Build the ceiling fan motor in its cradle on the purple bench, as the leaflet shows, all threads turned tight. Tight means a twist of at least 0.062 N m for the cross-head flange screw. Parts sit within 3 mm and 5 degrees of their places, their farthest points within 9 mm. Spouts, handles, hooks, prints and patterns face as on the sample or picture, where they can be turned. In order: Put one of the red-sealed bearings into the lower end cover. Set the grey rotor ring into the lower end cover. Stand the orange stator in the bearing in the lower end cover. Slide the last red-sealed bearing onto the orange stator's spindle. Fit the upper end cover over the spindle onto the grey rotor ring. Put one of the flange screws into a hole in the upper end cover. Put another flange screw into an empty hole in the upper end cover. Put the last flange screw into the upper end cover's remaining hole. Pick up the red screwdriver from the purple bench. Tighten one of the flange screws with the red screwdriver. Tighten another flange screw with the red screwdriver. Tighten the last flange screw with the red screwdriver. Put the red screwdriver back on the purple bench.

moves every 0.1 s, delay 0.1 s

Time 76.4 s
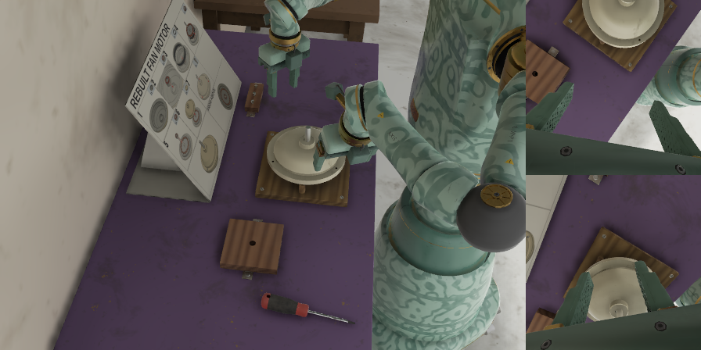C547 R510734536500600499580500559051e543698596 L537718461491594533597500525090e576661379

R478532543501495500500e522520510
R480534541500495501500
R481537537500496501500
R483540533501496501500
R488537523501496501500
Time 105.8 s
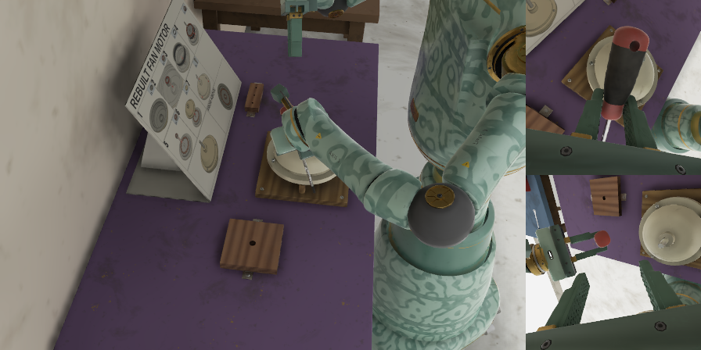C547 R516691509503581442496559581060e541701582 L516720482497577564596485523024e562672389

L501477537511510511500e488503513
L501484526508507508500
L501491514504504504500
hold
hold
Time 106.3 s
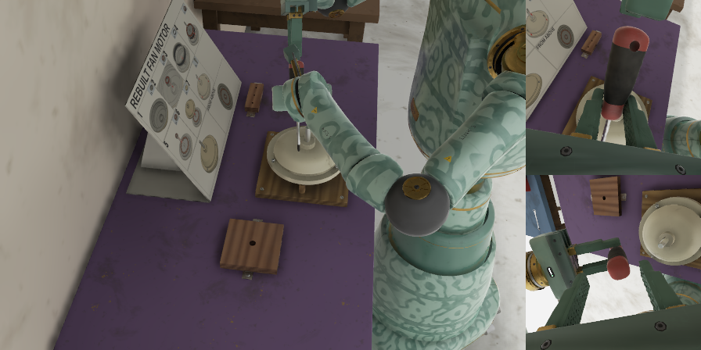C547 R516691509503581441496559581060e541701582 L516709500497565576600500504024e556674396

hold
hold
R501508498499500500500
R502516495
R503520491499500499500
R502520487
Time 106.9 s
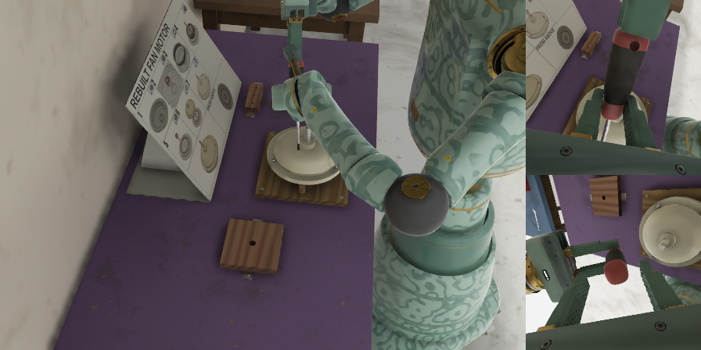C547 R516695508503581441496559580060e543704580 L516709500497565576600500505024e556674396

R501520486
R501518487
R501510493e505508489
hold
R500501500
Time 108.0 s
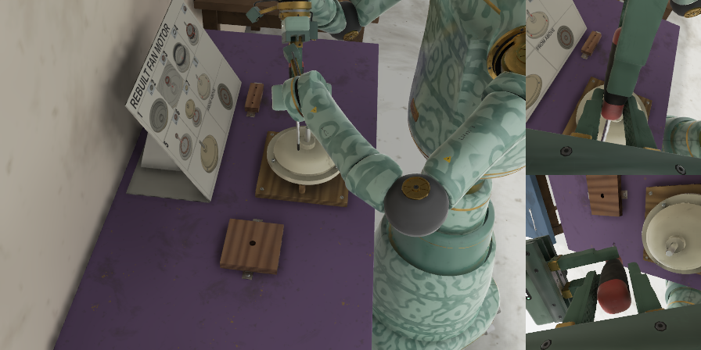C547 R516704502503580440497560580027e548711573 L516709499497565576600500505024e556674396

L501501501501500500500
R500501500
hold
L501501500500500500500
hold
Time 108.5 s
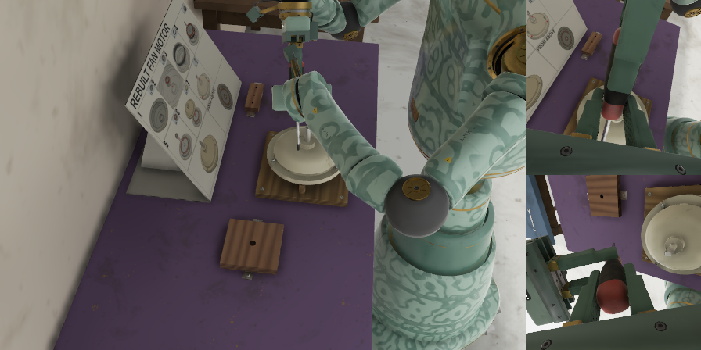C547 R516704502503581441496559581026e548711573 L516709499496564577600500505024e556674395

L501501500500500500536
hold
hold
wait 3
L500501499
L500501491
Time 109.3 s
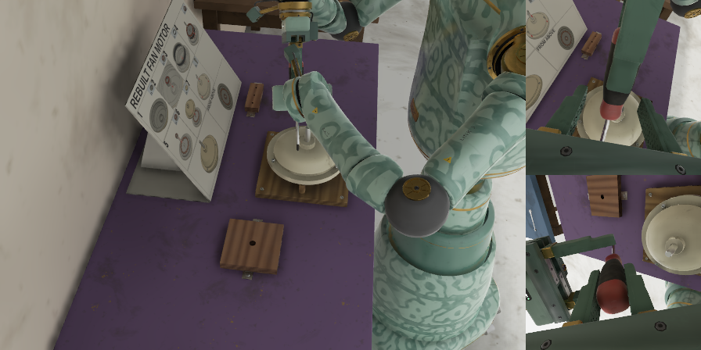C547 R516704502503580441496560580026e548712573 L516709499496564576600500505060e556674395

L501501480
L502501467
R501501500500499500500 L502501457
R500502499502494504500e495494504 L502501453
R499503499504489508500 L501501452
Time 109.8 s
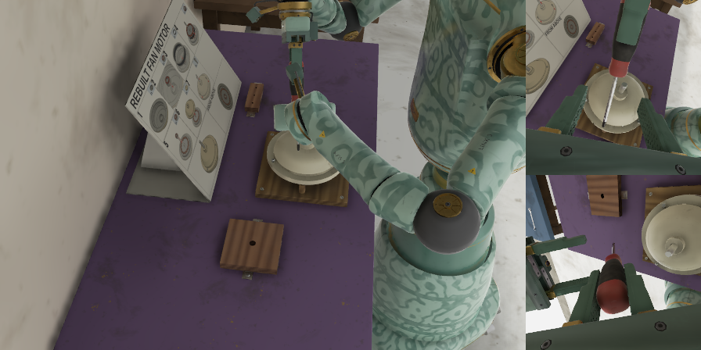C547 R516704502503581441494559580026e548712573 L517709483496564577600500505060e565673388

R498504499505485511500e490488504 L501501452
R498504498506481513500e488486506 L501501451
R498505499507478513500e488485503 L501501452
R498505499508477513500e488484502 L501501455
R498505499508476513500e489486499 L501501463
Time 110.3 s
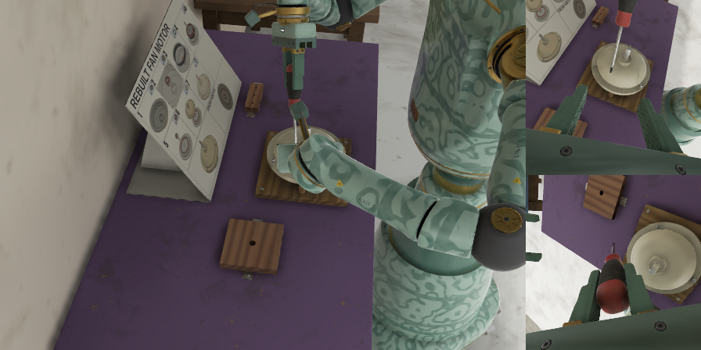C547 R515706501503587451455545577026e543706574 L518709457496564577600501505060e581669378

R498505499508476513500e490486498 L501502474
R498505499508475512500e490485498 L501502487
R497506500508475511500e489484500 L500501496
R498506499508475510500e490485499
R498505499508474509500e491483498
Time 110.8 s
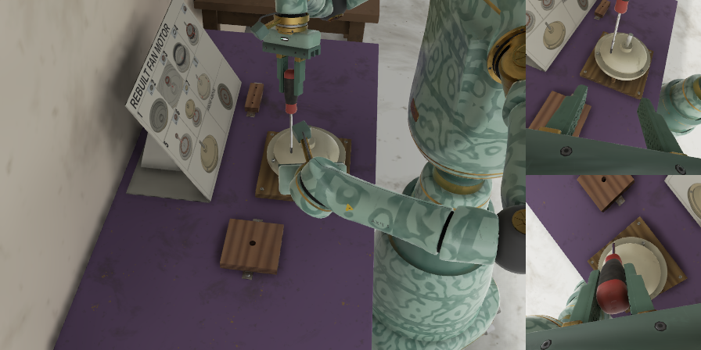C547 R514708501502594465419522555026e538698574 L518709447496564577600501505060e587668375

R498505499508474508500e492484496
R498505499508474507500e492485496
R499506500508474507500e492485496
R498505500508474506500
R498505500508473505500
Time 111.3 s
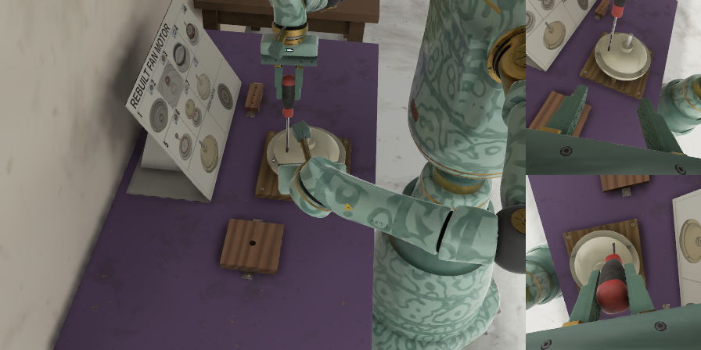C547 R512711500501598482400502505026e534690572 L518709447496564577600500505060e586667375

R499506500508473504500
R499506501508473503500
R500506501508474502500
R500505501506479502500
R500504501505485501500
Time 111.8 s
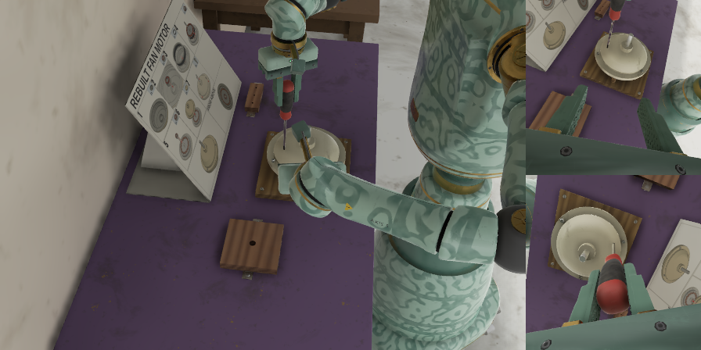C547 R512714501500600497410499456026e533687566 L518709447496564577600500505060e586667375

R500502500503492500500
hold
hold
R501501501
hold
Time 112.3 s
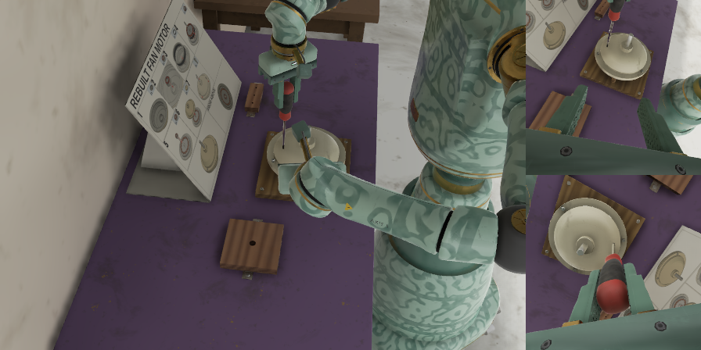C547 R512715501500600500415500447026e532687564 L518709447496564577600500505060e586667375

hold
hold
R494506497
R488512495
R488513495e508514486
R490512497
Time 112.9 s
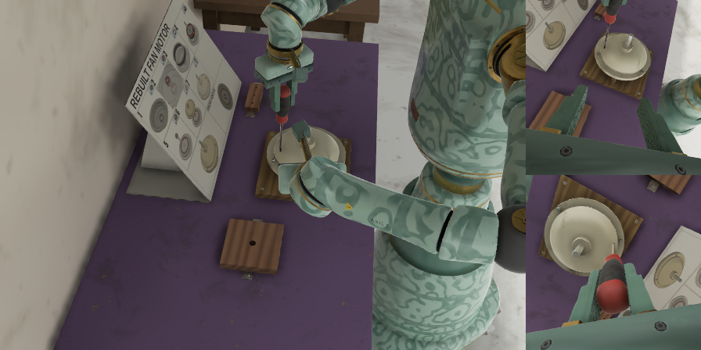C547 R509717500500600500415501447026e534689562 L518709447496564577600500505060e586667375

R494510499
R497509501
R499508502
R500507502
R500505501e499500503
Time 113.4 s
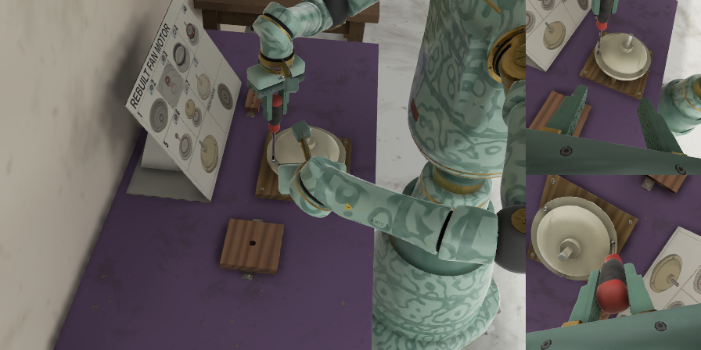C547 R506722499500600500415500447026e537695558 L518709447496564577600500505060e586667375

hold
hold
hold
hold
hold
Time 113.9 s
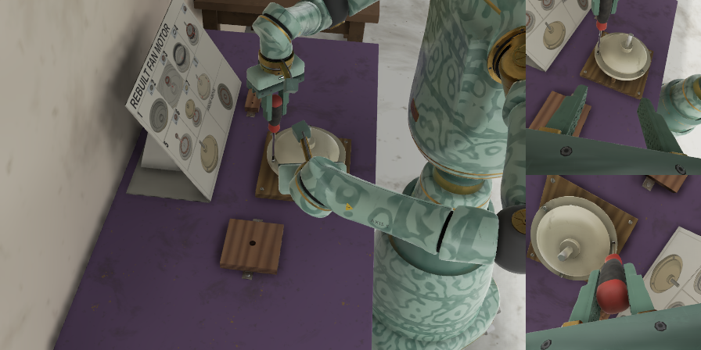C547 R506722499500600500415500447026e536694559 L518709447496564577600501505060e586668375

R500504500500504500500
R500504499500525500500 L500501500
R500504499500547500500
R500504500499557500500e490482512
R499504500499556500500e491483511
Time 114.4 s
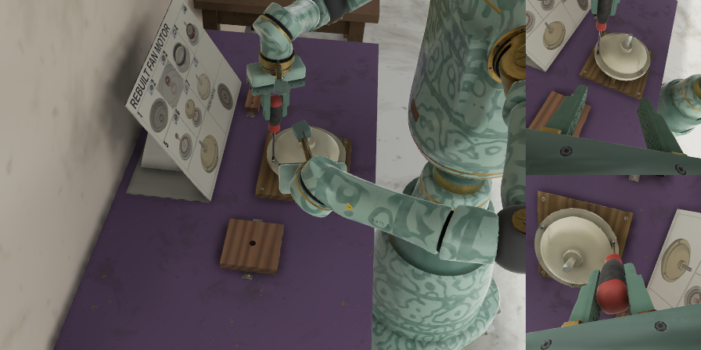C547 R506722499500600500402500480026e535691560 L519709447496564577600501505060e587668375

R499504500500536499500
R500504500500513500500
hold
hold
hold
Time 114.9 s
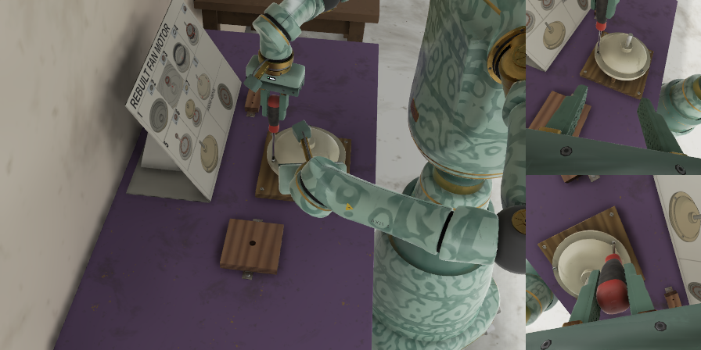C547 R505722499500600500406499533026e532686563 L518709447496564577600501505060e587668375

hold
R500504500500525500500
R499504501499550500500
R498504501499559499500
R499504501499560499500e496488505
